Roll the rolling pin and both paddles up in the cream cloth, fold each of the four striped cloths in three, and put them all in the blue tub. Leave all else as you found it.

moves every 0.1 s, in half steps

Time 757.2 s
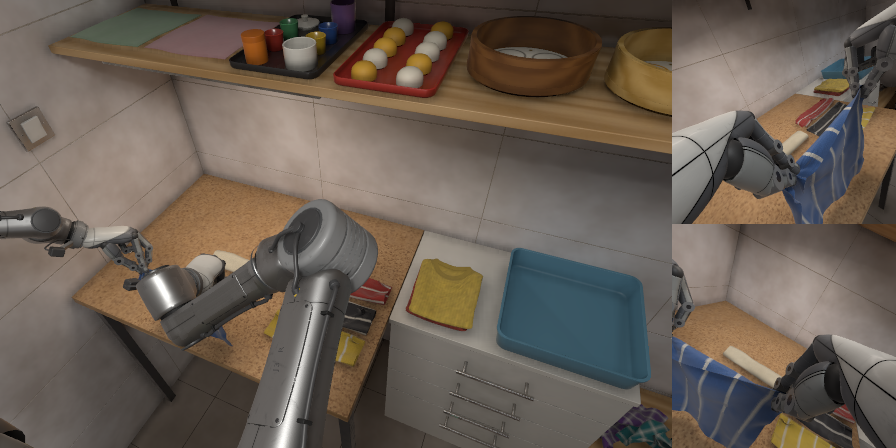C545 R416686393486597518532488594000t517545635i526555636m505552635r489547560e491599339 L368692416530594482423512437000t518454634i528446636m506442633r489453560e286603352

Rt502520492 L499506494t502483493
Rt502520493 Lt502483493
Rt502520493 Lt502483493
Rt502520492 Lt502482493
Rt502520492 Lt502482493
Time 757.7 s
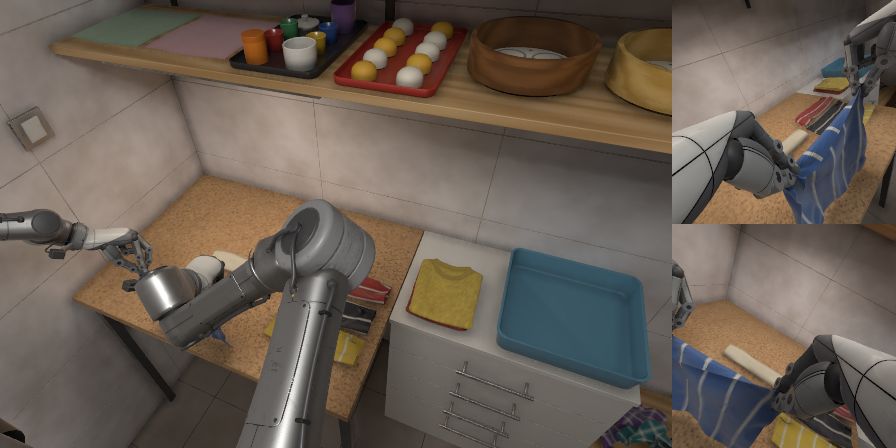C545 R416687393487598517532488594000t517545635i526555636m505552635r489547560e491599339 L367693416529594483423512437000t518454634i528446636m506442633r489453560e286603352

Rt502520492 L501498497t502482493
Rt502520492 Lt502483493
Rt502520492 Lt502483493
Rt502520492 Lt502482493
Rt502520492 Lt502482493
R502502499t502520492 L502502496499496503500t502482493
R503510501498500501500t502520493 L503510498500492504500t502483493
R505516504497500502500t502520493 L506518503500492504500t502482493
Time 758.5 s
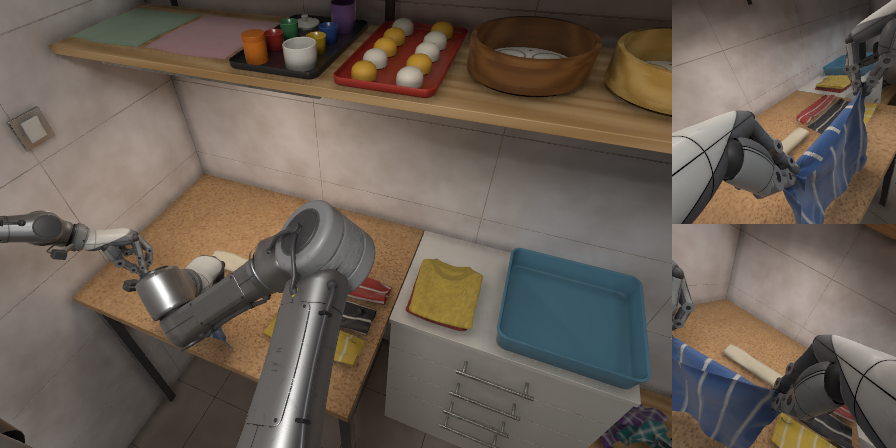C545 R416687393487598517532488594000t517545635i526555636m505552635r489547560e491600339 L367693416528594483424511436000t518454634i528446636m506442633r489453560e287603352

R509518511497500502500t502520492 L509522511502494503500t502482493
R514518520497500502500t502520492 L513522518500496504500t502482493e526502534
R517518530497500502500t502520492e504514502 L515520526498498505500t502483493e533502541
R519518533495500503500t502520492 L518518531498498504500t502483493
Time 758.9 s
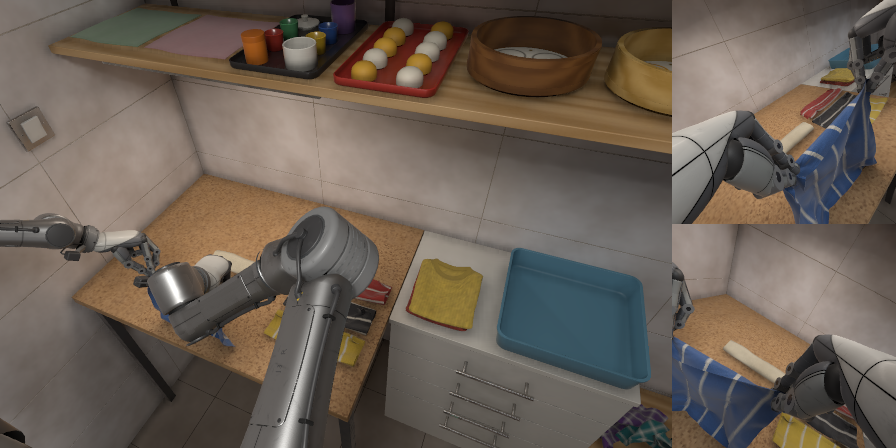C545 R418692398486598514532492594000t517545635i526555636m505552635r489547560e492603340 L370699420526595483426508433000t518454634i528446636m506442633r489453560e291603358

R518520531495500503500t502520492 L518520531498498504500t502482493
R517522530495500503500t502520492 L517524530497500506500t502482494
R515524531497500502500t502520492 L517522530497500506500t502482494
R517524530495500503500t502520492 L516524528496500505500t502483493
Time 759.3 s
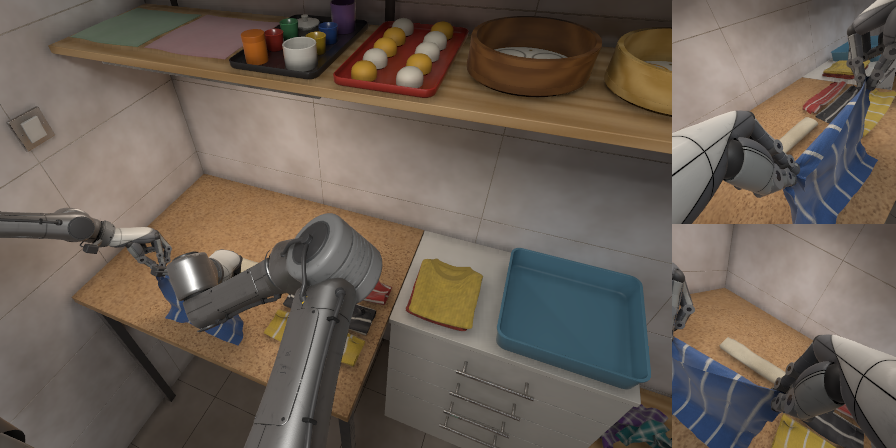C545 R421697405484598510532496595000t517545635i526555636m505552635r489547560e493608341 L373704427523595480426504433000t518453635i528446636m506441633r489453560e297606366

R517524530495500503500t502520492e496520505 L516526528496500505500t502483493
R517524530494500501500t502520493 L516526528497500506500t502483493
R516526528494500501500t502520493 L515526526497500506500t502483493
R515526526495500503500t502520492 L515526526498500505500t502483493
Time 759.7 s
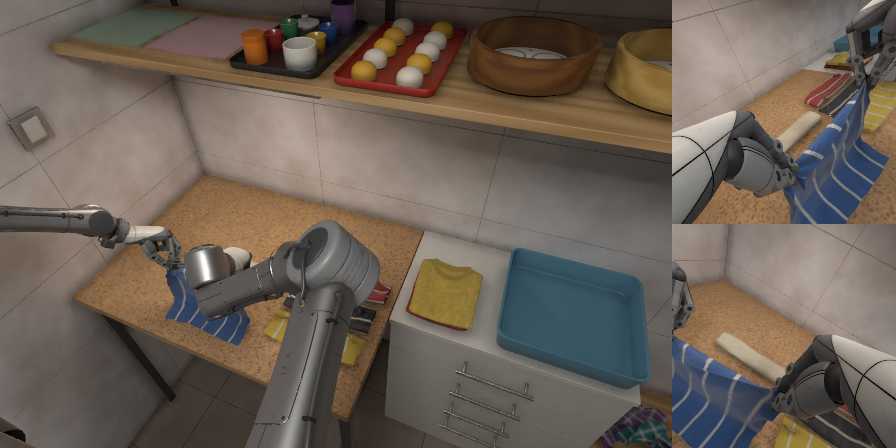C545 R424702411483598505532501595000t517545635i526555636m505552635r489547560e492612341 L375709433520595477426499433000t518454634i528446636m506441633r489453560e304610372

R515526526497500502500t502520492 L516528528498498504500t502483493
R515526526497500502500t502519492 L516528528498498504500t502483493
R515528526t502519492 L514528524t502483493e538528531
R515528526t502520492 L514526524499500503500t502483493e536530528
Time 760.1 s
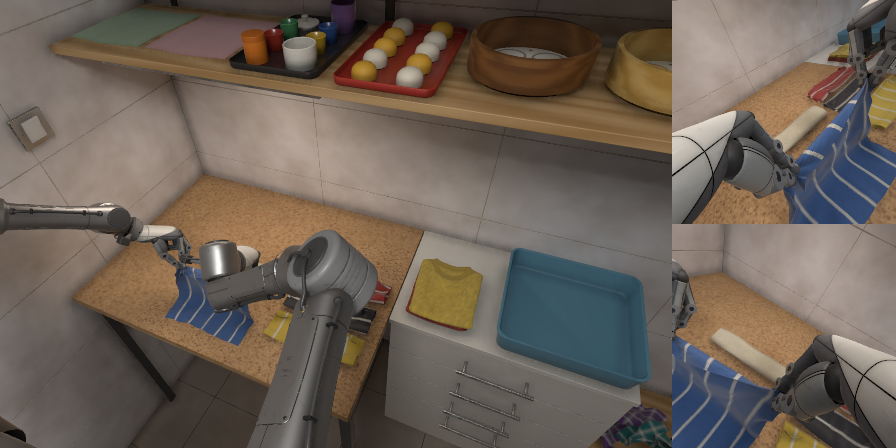C545 R427709417481598501532505595000t517545635i526555636m505551635r489547560e491617342 L379717440517595475426495432000t518454634i528446636m506441633r489453560e310615378

R514528524500502500500t502520493 L514526524t502482493m500504499e531534522
R514528524t502520493 L513528523t502482493e527540519
R515526526t502520493 L513526523t502482493e528542521
R514530524t502520492 L512528521t502482493e528540516
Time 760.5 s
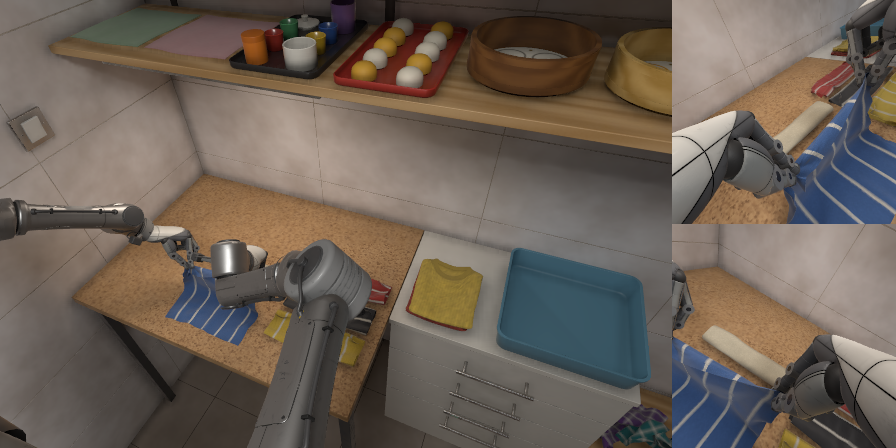C545 R429715423481598501533505594000t517545635i526556636m505552635r489547560e489623343 L381722444516595474426494433000t518454634i528446636m507442633r489453560e316622382

R514530524t502520492 L512526521t502482493e529540518
R516530523t502520492 L512524521t502482493
R513530523t502520492 L511524519t502482493
R512530521504500500500t502520492 L510522517t502482493
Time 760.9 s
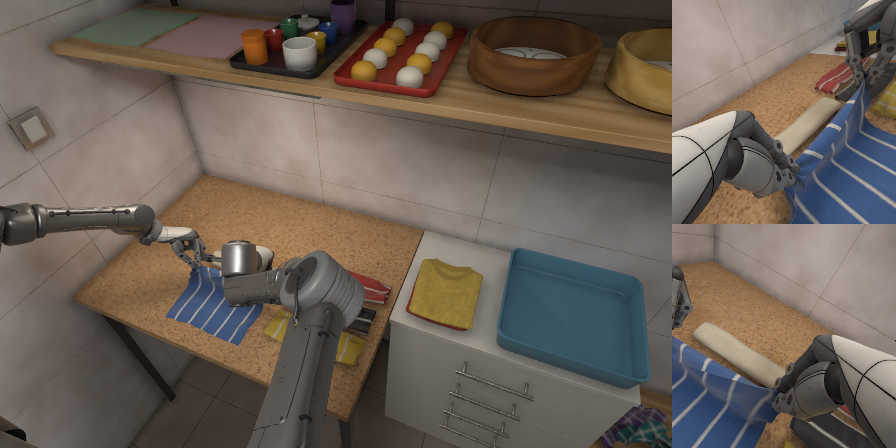C545 R432722429481598501533505594000t518545635i526555636m505552635r489547560e487630344 L384729450517595474426495433000t518454634i528446636m507442633r489453560e320629385

R512530521t502520492e478536501 L508524514t502482493
R512528521506500499500t502520492 L510520513t502482493
R511526519505500497500t502520492 L507518512t502482493
R510522513505500497500t502520492 L508514509t502482493
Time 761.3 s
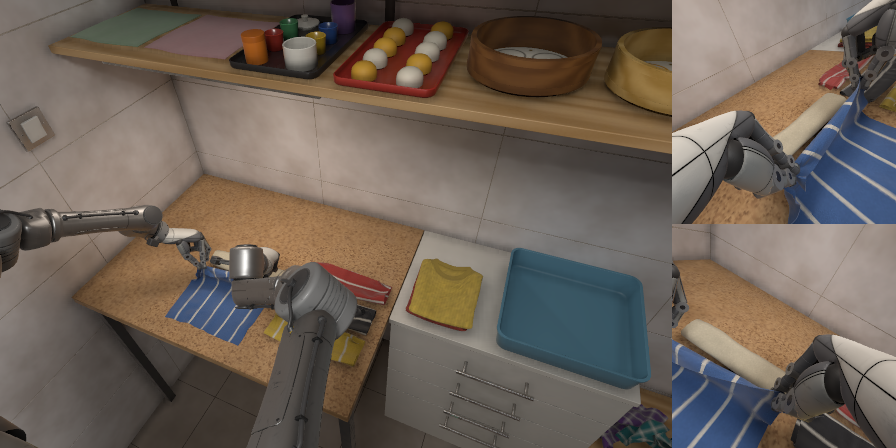C545 R434728434482598503533503595000t517545635i526555636m505552635r489547560e483637344 L385733453517595474426494432000t518454634i528446636m507442633r489453560e324635386

R508518509t502520492 L506510506t502482493
R506510503504500500500t502520493 L504504502t502482493
R502502499t502520493 Lt502482493
Rt502520492 Lt502482493
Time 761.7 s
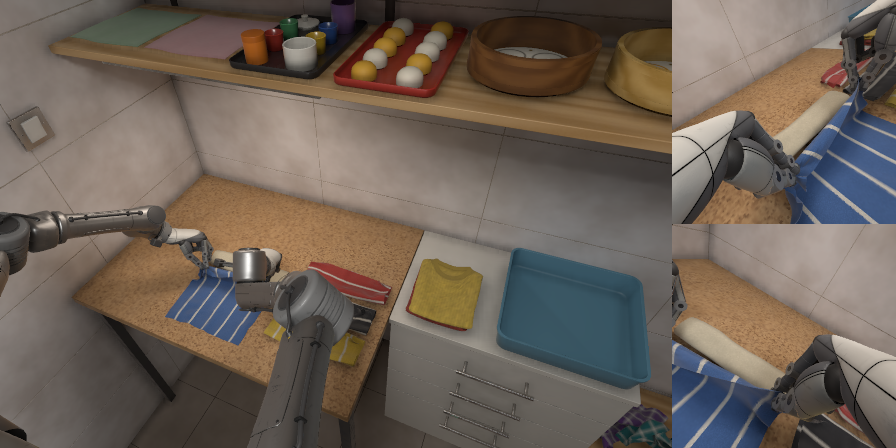C545 R435732436483598506532500595000t517545635i526555636m505552635r489547560e482640343 L385736455517595474426495432000t518454634i528446636m507442633r489453560e326637387

Rt502520492 Lt502482493
Rt502520492 Lt502482493
Rt502520492 Lt502482493
R501498493502500499500t502520492 L501496493t502482493
R498498485508500498500t502520492 L498496488t502482493
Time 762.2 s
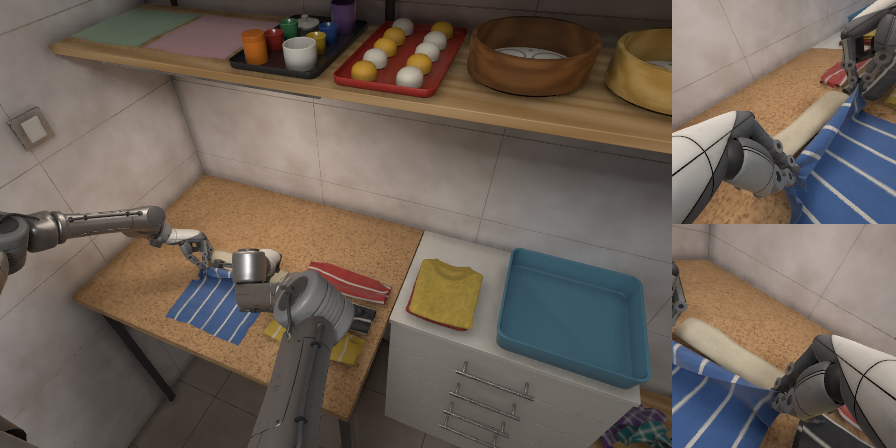C545 R435732436483598506532500595000t517545635i526555636m505552635r489547560e483640343 L385736455516595474426495432000t518454634i528446636m507442633r489453560e326637386

R493500476513500495500t502520492 L494496481t502482493
R491504468519500494500t502520492 L491494475502500499500t502482493
R489506465521500493500t502520492e510520497 L490496471t502482493
R486506464519500494500t502520493 L488498470t502482493
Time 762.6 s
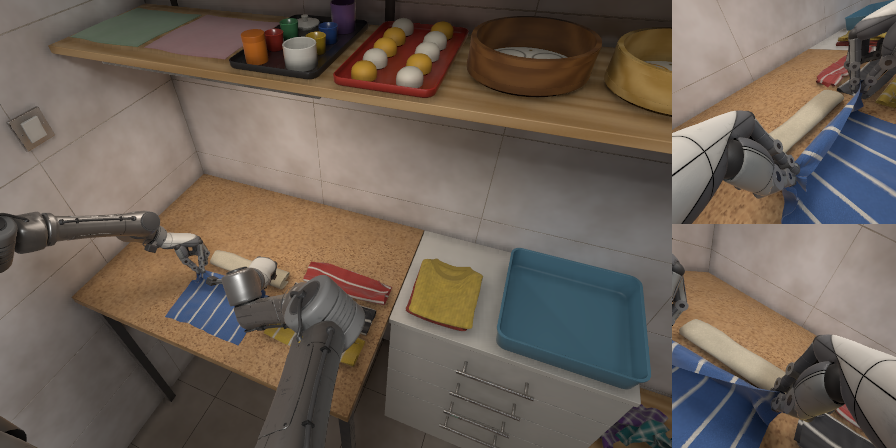C545 R433733431488597520532485593000t517545635i526555636m505551635r489547560e487643342 L383735450517595475426495432000t518454634i528446636m507442633r489453560e322635385

R486510467516500496500t502520493 L489500472t502482493e491492496
R487512468514500497500t502520493 L490504474t502482493
R489516469513500495500t502520492 L492508474t502482493
R490520471511500496500t502520492 L492510474t502482493
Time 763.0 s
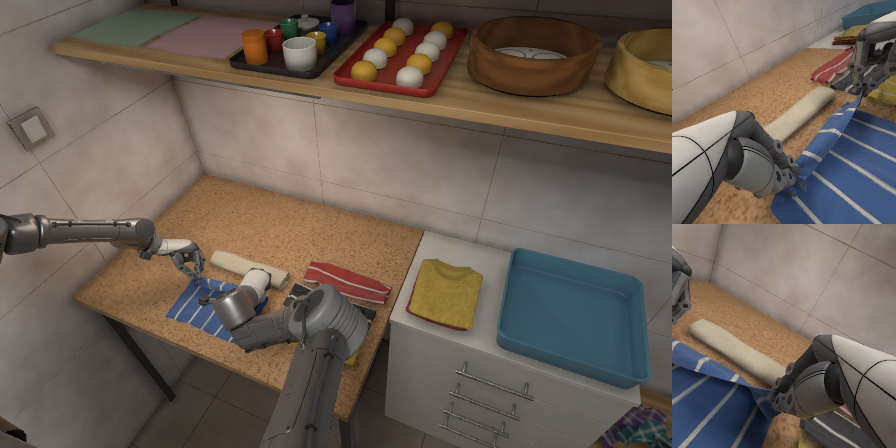C545 R430736425492595530532474591000t517545635i526555636m505552635r489547560e488647341 L381737445517595475426496432000t518454634i528446636m507442633r489453560e319632384

R491518475510500497500t502520492 L493510479t502482493
R494514481506500499500t502520492 L494508485t502482493
R495508487t502520492 L497504490t502482493
Rt502520492 Lt502482493
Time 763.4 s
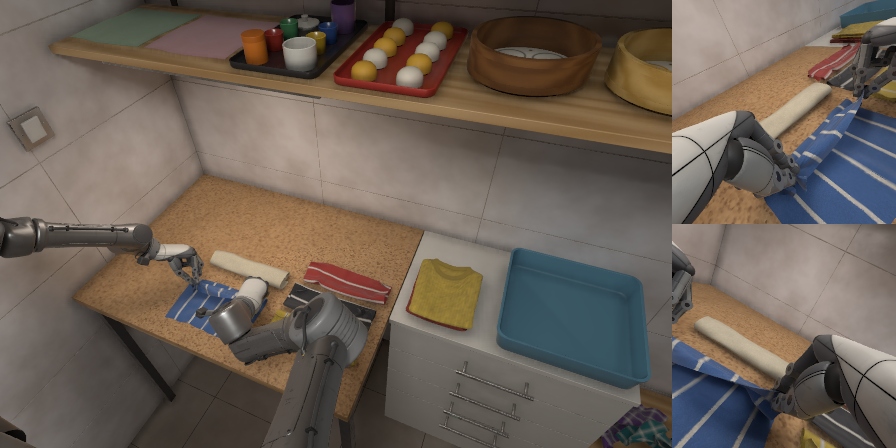C545 R429739422492594533531471590000t517544635i526555636m505551635r489547560e488652340 L380739443517595475426495432000t518454634i528446636m507442633r489453560e317633383

Rt502520492 Lt502482493
Rt502520493 L502496496t502482493
Rt502520493 Lt502482493
Rt502520493 Lt502482493
Rt502520492 Lt502482493
Rt502520492 Lt502482493
R502500495502500499500t502520492 L501498497t502482493
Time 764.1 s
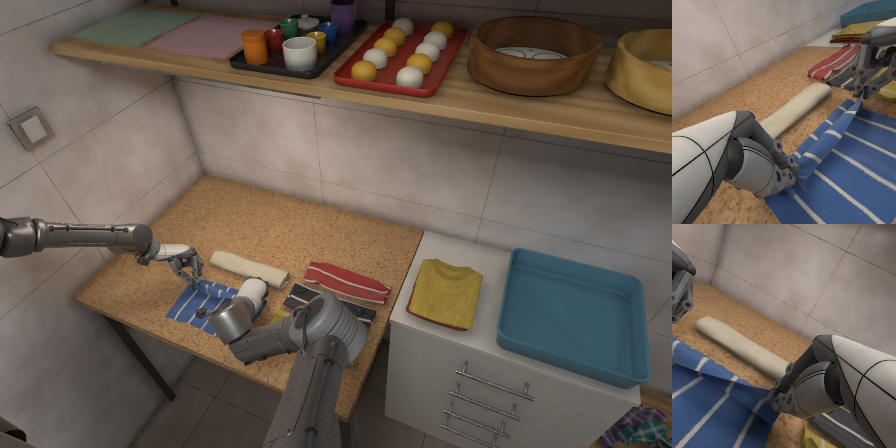C545 R429739422492594533531471590000t517545635i526555636m505552635r489547560e488652340 L380739443517595475426495432000t518454634i528446636m507442633r489453560e317633383

R501502493t502520492 L501502497t502482493
R499506489503500498500t502520492 L502506496t502482493
R497510486505500497500t502520492 L502510496t502482493
R497512486506500499500t502520493e498528492 L502512499501500502500t502482493
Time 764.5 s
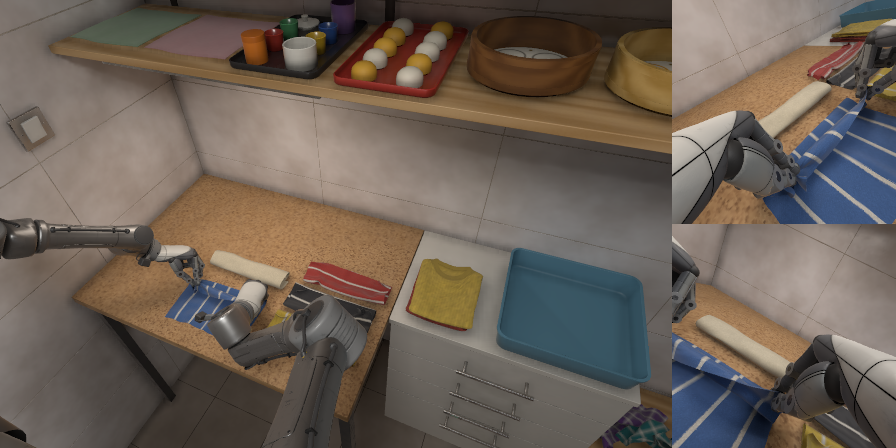C545 R429740421493594535531469590000t517544635i526555636m505551635r489547560e487654340 L380740443517595475426495432000t518454634i528446636m507442633r489453560e317634383

R495512487506498499500t502520493e500536488 L502512499t502482493
R499512489506500499500t502520492e500534488 L503512501t502482493
R499512489t502520492 L505510502499500503500t502482493
R499512489503500498500t502520492 L506510506t502482493
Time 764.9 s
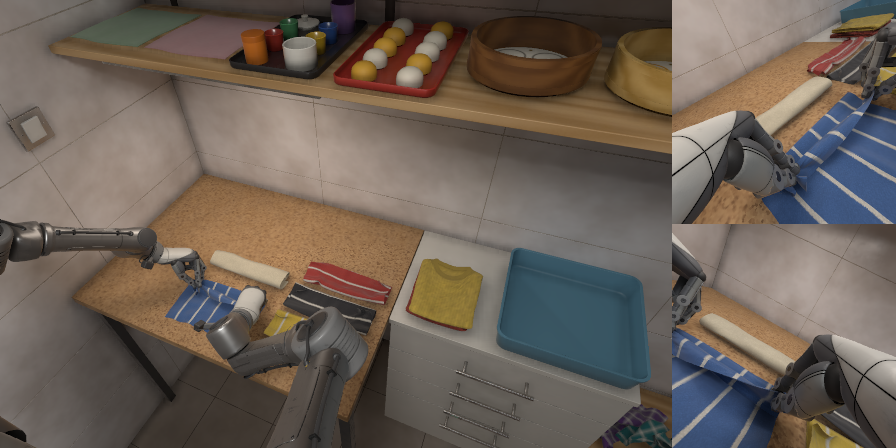C545 R428743419494592538530465589000t517544635i526555636m505551635r489547560e488659338 L380744444516595475426494433000t518454634i528446636m507442633r489453560e319637384

R500510491503500498500t502520492 L506506510498500504500t502482493
R499508494t502520492 L508508509t502482493
R499506494502500499500t502520493 L508502509t502482493
Rt502520493 L504500502t502482493
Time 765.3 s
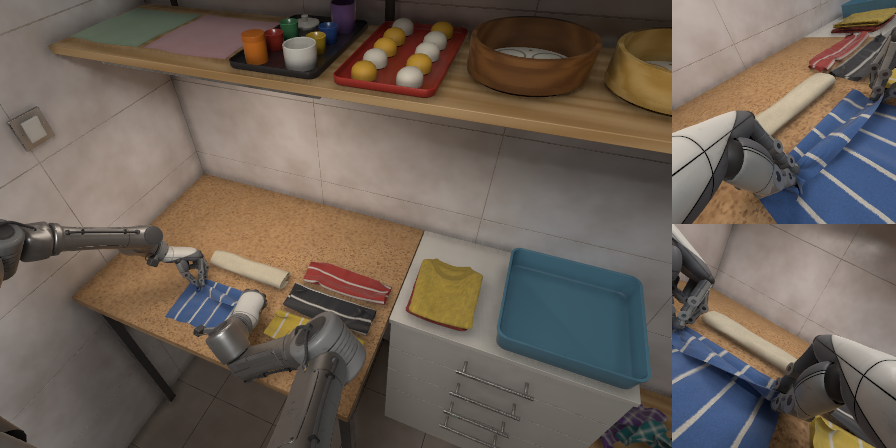C545 R427745418495592540530463588000t517544635i526555636m505551635r489547560e487661337 L382746446514595473426492433000t518454634i528446636m507442633r489453560e322640385

Rt502520492 L502498499t502482493
Rt502520492 Lt502482493
R501498497t502520492 Lt502482493
Rt502520492 Lt502482493
Rt502520492 Lt502482493
Rt502519493m500493496 L501498497498500501500t502483493i495510496
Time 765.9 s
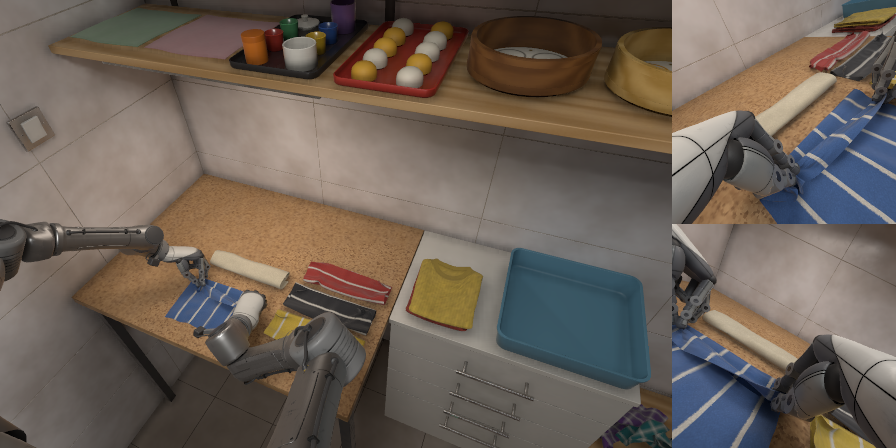C545 R427746418495591540530463588000t517544635i526555636m505551635r489547560e487662337 L382746447514595474426492433000t518454634i528446636m507442633r489453560e323640385

Rt501509495i499497498m501501498r500498503 L500496496t500493497i497502499m500498500r500501503
R500496496t498493498i500511500m502515500r500497507 L499494494t498510499i500489500m500488501r500501506
R501494493t497482499i501518500m501521501r500497510 L495492491t497520500i500481501m500483502r500504508
R498494492t497480500i500518500m501522501r500498507 L496492489t496522500i499481498m500485502r500503508
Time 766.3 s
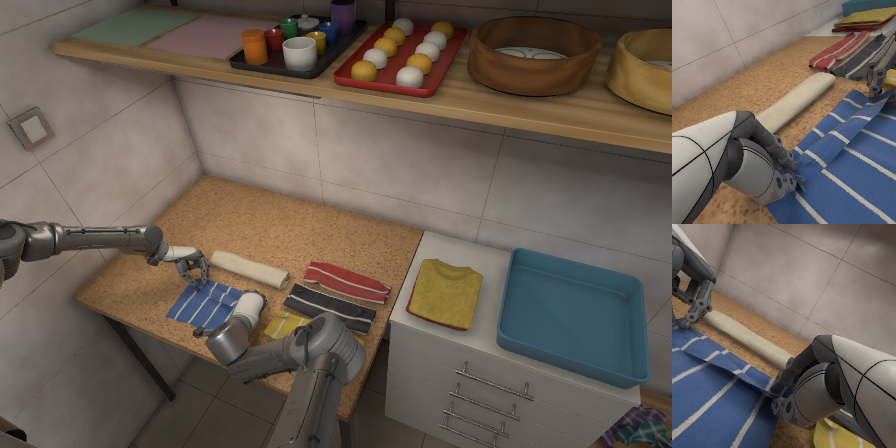C545 R427745417495591540530463588009t517539633i526564636m507564635r489544567e487662337 L381745446514595473426492433012t517462634i527437636m507431635r489455566e322639385

R499494494t498487501i499512500m500512501r500500505 L496490489t498514500i499485499r500501505
R499494494i499504499m500504500r500500502 L495490491t499505500i499494499
L496492493
R500496496 L499494494
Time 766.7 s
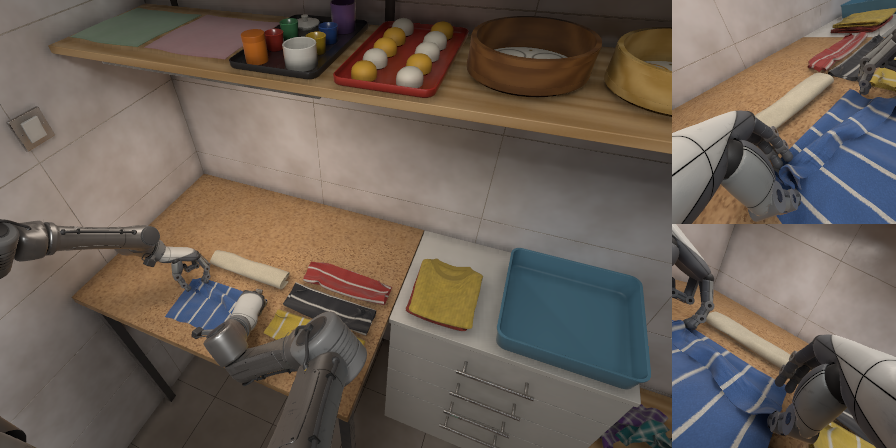C545 R427745417495591540530463588034t514526634i526575635m507576635r489543571e487661337 L380744445514595473426492433036t514476634i526423635m507423636r489456571e321638384

hold
hold
hold
R499496489498500501500 L498488492504500500500
